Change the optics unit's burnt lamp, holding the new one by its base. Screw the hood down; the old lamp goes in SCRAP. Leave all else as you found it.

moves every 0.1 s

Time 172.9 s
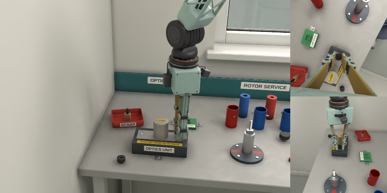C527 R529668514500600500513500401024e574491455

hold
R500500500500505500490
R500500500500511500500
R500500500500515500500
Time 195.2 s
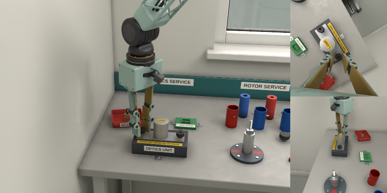C527 R496667519500600500431500428032e557505454

R500499500500458500500
R500500500500459500500
R500500500500459500500
R500500500500459500500
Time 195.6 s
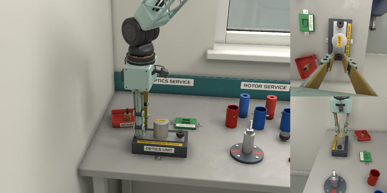C527 R496667519500600500485500401032e557505454

R500500500500459500500
R500500500500459500500
R500500500500459500500
R500500500500459500500
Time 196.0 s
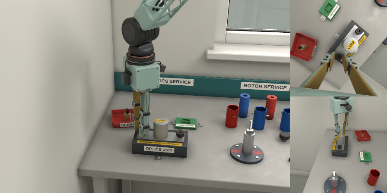C527 R496667519500600500544500410032e557505454

R500500500500459500500
R500500500500459500500
R500500500500477500489
R500500500500509500500
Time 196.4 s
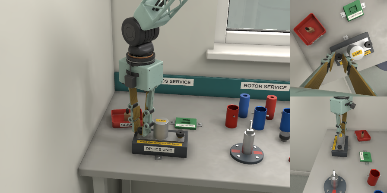C527 R496667519500600500577500436027e557505454

R500500500500533500500
R500500500500541500500
R500500500500542500500
R500500500500542500493
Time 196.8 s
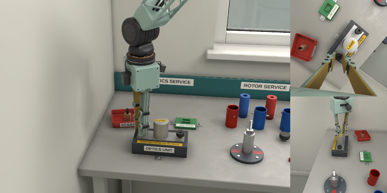C527 R496667519500600500528500404026e557505454

R500500500500542500504
R500500500500541500500
R500500500500541500500
R500500500500541500500
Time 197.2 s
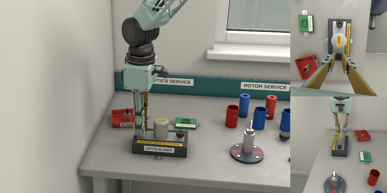C527 R496667519500600500468500405026e557505454

R500500500500541500500
R500500500500541500500
R500500500500541500500
R500500500500542500500
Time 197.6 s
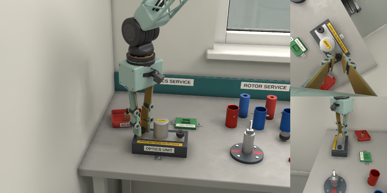C527 R496667519500600500420500440026e557505454

R500500500500536500510
R500500500500508500507
R500500500500477500500
R500500500500461500500
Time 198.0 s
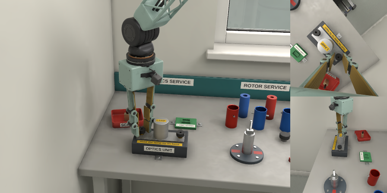C527 R496667519500600500420500439033e557505454

R500500500500458500500
R500500500500458500500
R500500500500458500500
R500500500500459500500
